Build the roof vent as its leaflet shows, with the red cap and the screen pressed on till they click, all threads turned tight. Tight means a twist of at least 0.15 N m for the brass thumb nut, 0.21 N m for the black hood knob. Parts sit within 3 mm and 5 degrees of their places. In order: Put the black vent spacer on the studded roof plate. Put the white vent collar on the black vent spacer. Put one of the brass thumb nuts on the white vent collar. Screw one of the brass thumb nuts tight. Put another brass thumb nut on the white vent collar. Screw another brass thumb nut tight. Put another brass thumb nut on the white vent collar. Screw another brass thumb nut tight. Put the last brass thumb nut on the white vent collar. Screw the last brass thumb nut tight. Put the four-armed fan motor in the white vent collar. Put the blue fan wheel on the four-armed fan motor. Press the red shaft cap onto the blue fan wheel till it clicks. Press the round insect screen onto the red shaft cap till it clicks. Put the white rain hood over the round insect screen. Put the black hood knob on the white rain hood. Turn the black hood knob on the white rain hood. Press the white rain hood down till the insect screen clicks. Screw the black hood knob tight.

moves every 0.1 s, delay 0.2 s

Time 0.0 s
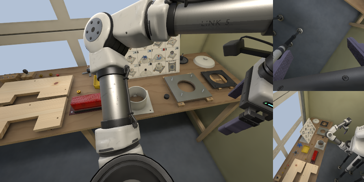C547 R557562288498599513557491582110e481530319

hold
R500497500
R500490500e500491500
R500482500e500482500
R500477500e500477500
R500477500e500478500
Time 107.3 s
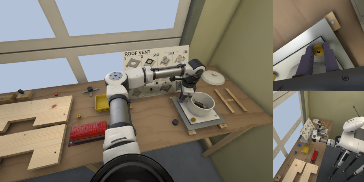C547 R565637358499600500536500593021e480580332

R502500499499561499500e500499500
R502500499499561500500
R502500498499561500500e500497500
R501500498499561499500
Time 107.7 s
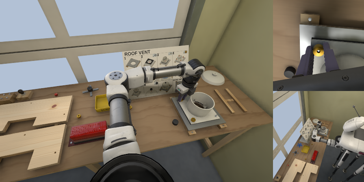C547 R565637359499600500595501531021e480580332

R501500498499561499500e500499500
R501500498499561500509
R501500498500561500500e500498500
R501500498499553500510
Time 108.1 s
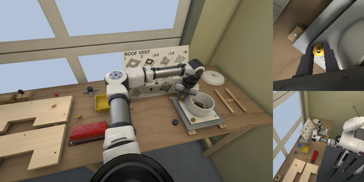C547 R565638359499600500584501445021e480580332

R500500499499512500500e500499500
R500500500500467500500
R500500500500444500500e500501500
R500501500500439500500
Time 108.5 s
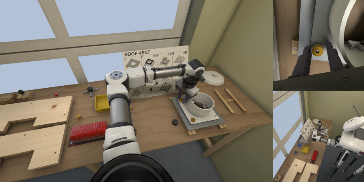C547 R566638358499600500571500430031e480580332

R500500501500439500500e499498500
R500500500500439500500
R500499500500439501500
R500500500500439501500e501503500
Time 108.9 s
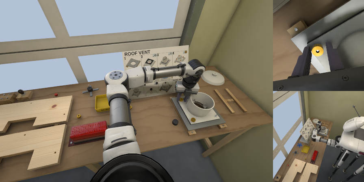C547 R566637358500600500599500511031e480579332

R500501500500439501500e501501500
R500500500500439500500
R500500500500439500500e500502500
R500500500500439500500
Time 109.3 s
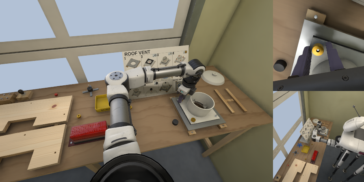C547 R566638358500600499554501584031e480581332

R500500500500440501500e500500500
R500500499500440501500
R500500500500439500500e500501500
R500500500500439500500
